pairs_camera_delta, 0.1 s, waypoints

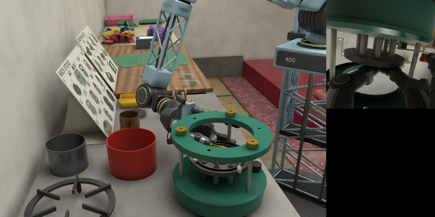R 120 84 861, 57 45 -69, 81 -15 57, 0, tips 0 -14 175, 30 99 175, 0 8 177, -30 98 175. Base. Camera 540, -3 -92 -39

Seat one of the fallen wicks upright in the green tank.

position x=+0 y=+0 z=+0 rotation rx=-0.1 ry=+0.1 rz=-0.2 thumb thumb_x=+0 thumb_y=+6 thumb_z=-2 index index_x=+0 index_y=-3 index_z=+1 middle middle_x=+0 middle_y=-7 middle_z=-4 ring ring_x=+0 ring_y=-3 ring_z=+1
